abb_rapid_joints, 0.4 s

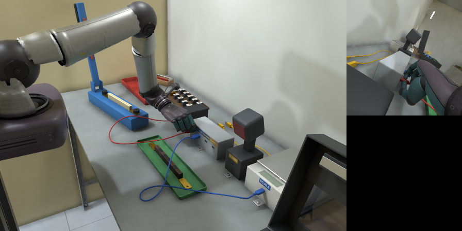R joints -12 78 27 80 87 -89 -10, 584 80 34, 30 -38 -88, 14 -89 43, 0, tips 18 37 105, 19 56 108, 7 45 63, -10 44 55, -22 42 51. Torso joints 770. Base. Camera 127 -727 583, 38 80 -46, 90 -43 0
MoveAbsJ [-11.6,78.2,27.0,80.1,86.8,-88.6,-10.2], vmax, fine, tool0;
g_MoveTo 0.0;
Set_thumb [18.1,36.6,105.4];
Set_index [18.6,56.3,108.0];
Set_middle [6.7,45.1,62.8];
Set_ring [-10.0,43.6,55.5];
Set_little [-21.8,41.7,50.7];
Set_torso [770.0];
Set_base [0.0,0.0,0.0];

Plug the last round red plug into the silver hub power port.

MoveAbsJ [-11.7,78.5,27.1,78.6,86.8,-88.5,-11.5], vmax, fine, tool0;
Set_thumb [20.6,58.0,90.5];
Set_index [23.6,34.1,90.7];
Set_middle [6.7,45.0,62.0];
Set_ring [-10.2,44.3,55.1];
Set_little [-21.4,41.6,50.9];
